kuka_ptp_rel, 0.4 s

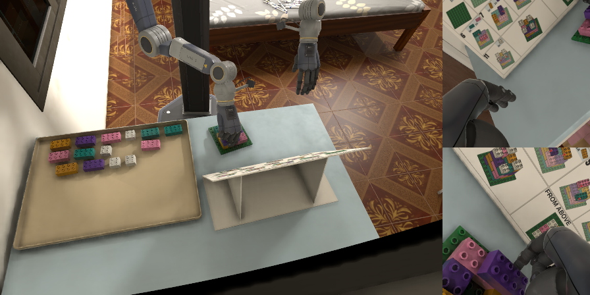R joints -38 37 -16 55 -18 -64 32, 509 145 43, 6 -19 -98, 92 38 -2, 22, tips 14 21 124, 15 71 125, 6 45 63, -10 43 56, -22 42 51. L joints 106 101 -136 117 35 -11 51, 303 411 132, 0 0 -100, -100 0 0, 96, tips 15 12 123, 21 -106 124, 4 -106 125, -12 -107 122, -28 -104 102. Torso joints 610. Base. Camera 1063 81 836, -55 4 -84, 2 100 4

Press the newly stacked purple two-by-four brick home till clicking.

R: PTP_REL {A1 1.73, A2 -1.01, A3 1.79, A4 6.54, A5 3.88, A6 -0.16, A7 -2.49}
R: SET_index({index_x -0.1, index_y 1.5, index_z 0.0})
R: SET_middle({middle_x 0.0, middle_y 0.0, middle_z 8.3})
R: SET_ring({ring_x 0.0, ring_y -1.2, ring_z 5.3})
R: SET_little({little_x 0.8, little_y -2.1, little_z 5.3})
L: PTP_REL {A1 0.00, A2 -0.02, A3 0.03, A4 0.03, A5 -0.01, A6 -0.07, A7 0.01}
